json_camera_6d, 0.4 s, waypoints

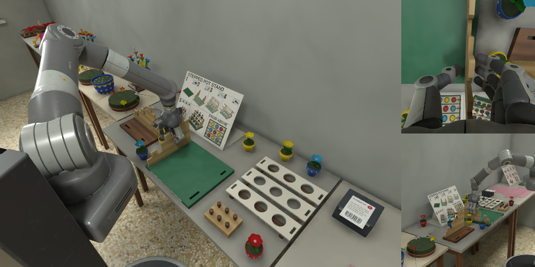R -135 22 1181, 2 75 66, -67 -48 56, 30, tips 0 -28 175, 30 26 178, 0 26 178, -30 26 178. Base. Camera 856, -6 -77 -63
{"arm": {"position": [-0.135, 0.022, 1.181], "rotation": [-0.738, 0.459, -0.495, -0.675, -0.480, 0.561], "gripper": 0.030, "thumb": [0.000, -0.028, 0.175], "index": [0.030, 0.026, 0.178], "middle": [0.000, 0.026, 0.178], "ring": [-0.030, 0.026, 0.178]}, "base": [0.000, 0.000, 0.000]}

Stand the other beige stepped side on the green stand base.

{"arm": {"position": [-0.147, -0.051, 1.131], "rotation": [-0.772, 0.433, -0.465, -0.635, -0.501, 0.588], "gripper": 0.031, "thumb": [0.000, -0.028, 0.175], "index": [0.030, 0.026, 0.178], "middle": [0.000, 0.026, 0.178], "ring": [-0.030, 0.026, 0.178]}, "base": [0.000, 0.000, 0.000]}
